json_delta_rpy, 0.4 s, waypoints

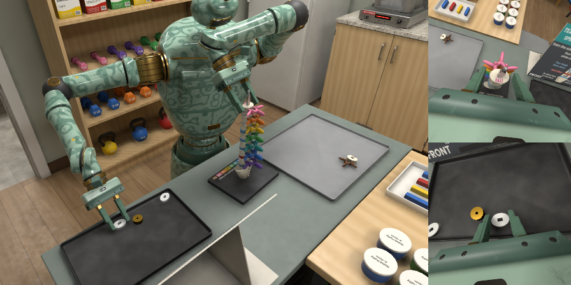R 538 -472 770, 64 25 -73, 37 -93 0, 37. L 505 -41 1046, 63 26 -73, 38 -92 0, 57. Base. Camera 1228 -463 1503, -75 32 -58, 40 91 -1

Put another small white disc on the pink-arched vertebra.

{"right": {"position": {"x": -16.4, "y": 35.9, "z": 95.7}, "rotation": {"roll": 1.8, "pitch": -3.7, "yaw": -1.9}, "grip": 0.25}, "left": {"position": {"x": -41.7, "y": -0.6, "z": 60.0}, "rotation": {"roll": 0.3, "pitch": -1.5, "yaw": -10.7}}, "base": {"forward": 0.1, "left": 0.2, "turn_left": 0.0}}
